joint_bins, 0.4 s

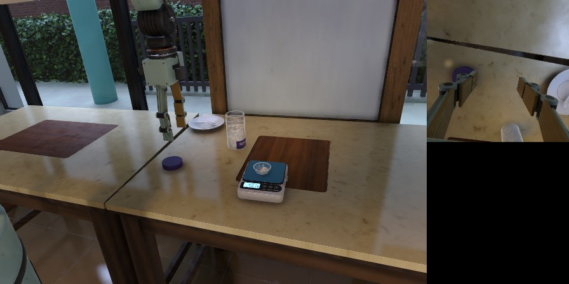R joints 0 44 114 1 20 -92, 741 7 92, 3 1 -100, 100 3 3, 92. Torso joints 150. Camera -73 -473 476, 83 35 -43, 35 -93 -9

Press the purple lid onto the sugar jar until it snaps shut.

131 121 163 130 100 123 133 128
